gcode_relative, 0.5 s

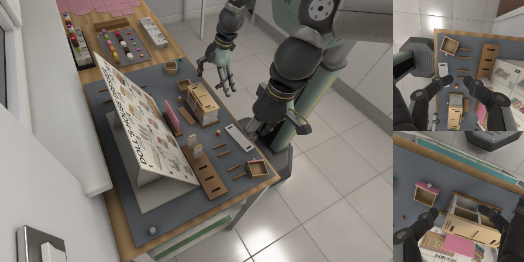R 398 -61 909, 20 -5 -98, -41 90 -13, 68, tips 0 -44 145, 23 100 131, 0 42 146, -23 101 131. L 445 276 1011, 0 0 -100, 100 2 0, 16, tips 0 17 145, 23 -103 129, 0 -16 147, -23 -103 129. Base. Camera 761 483 1471, -30 -50 -81, -89 46 5

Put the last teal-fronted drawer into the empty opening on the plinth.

T1 G91 G1 X18.0 Y-73.2 Z-8.2 A-7.6 B5.7 C44.7 S69.1
T2 G91 G1 X0.0 Y0.0 Z0.0 A0.0 B0.0 C0.0 S15.8
